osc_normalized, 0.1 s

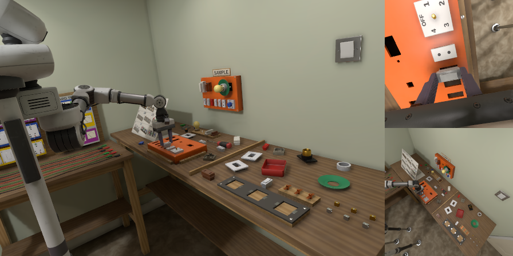R 714 147 76, 0 0 -100, -100 4 0, 45. Base. Camera 132 -922 465, 56 78 -26, 79 -60 -13

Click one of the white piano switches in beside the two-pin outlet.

[0.000, 0.000, -0.006, 0.000, 0.000, 0.000, 0.41, 0.000, 0.000, 0.000]
